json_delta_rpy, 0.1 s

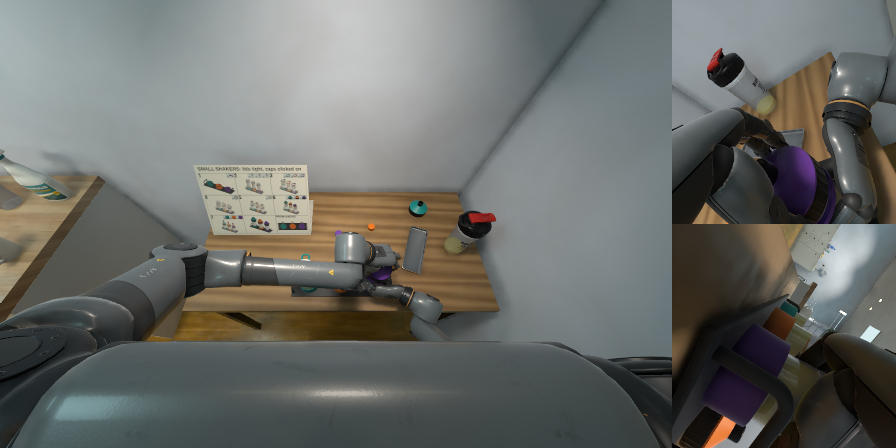R 405 -123 872, 92 37 -14, -37 93 1, 30, tips 18 12 122, 25 66 127, 6 52 123, -14 58 120. L 375 -138 967, 2 0 -100, -30 95 -1, 69, tips 17 -6 124, 28 -92 125, 6 -93 124, -14 -43 56. Base. Head 0 58. Camera 118 1 1651, 53 0 -85, 0 -100 0

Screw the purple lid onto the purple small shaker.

{"right": {"grip": 0.16}, "left": {"position": {"x": 0.7, "y": 0.0, "z": 0.0}, "rotation": {"roll": 0.2, "pitch": 0.0, "yaw": -8.2}, "grip": 0.57}}
